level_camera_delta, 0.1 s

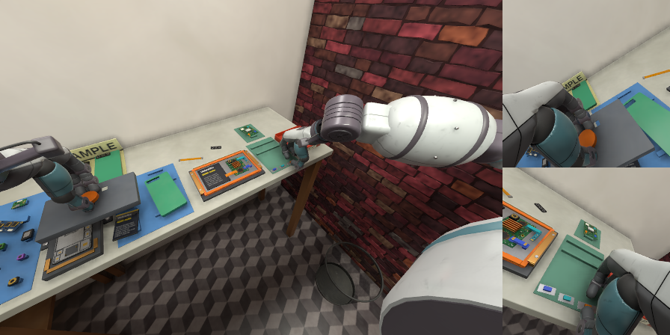R 143 425 460, 0 100 0, -40 0 92, 6, tips 24 41 133, 26 80 135, 9 54 92. L -360 310 224, 1 100 3, 53 2 -85, 28, tips 21 -35 154, 34 -83 155, 9 -83 154. Base. Camera 428, 0 70 71, 100 0 0

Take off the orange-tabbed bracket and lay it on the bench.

R493487499500500500499t500500500i501497500m500500500 L500500500500500500484t501490498i499506499m500504499
